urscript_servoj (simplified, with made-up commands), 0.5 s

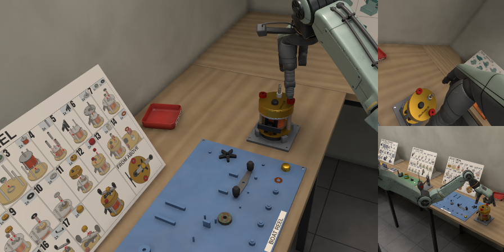R joints 4 40 78 -17 -86 26, 803 -87 167, 0 0 -100, 84 -54 0, 79, tips 20 -12 148, 20 120 150, 8 52 90, -13 48 80. Torso joints 623. Base. Camera 185 474 635, 73 -33 -60, -47 -88 -8
servoj([0.0627, 0.7035, 1.3680, -0.2944, -1.4927, 0.4451])
rq_move(81)
set_thumb([0.020, -0.012, 0.148])
set_index([0.020, 0.120, 0.150])
set_middle([0.008, 0.052, 0.090])
set_ring([-0.013, 0.048, 0.080])
set_torso([0.623])
set_base([0.000, 0.000, 0.0000])

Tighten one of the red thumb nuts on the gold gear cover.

servoj([-0.0002, 0.6837, 1.3923, -0.4958, -1.6157, 0.7422])
rq_move(144)
set_thumb([0.020, 0.010, 0.149])
set_index([0.020, 0.103, 0.150])
set_middle([0.008, 0.052, 0.089])
set_ring([-0.013, 0.049, 0.080])
set_base([0.000, 0.000, 0.0001])
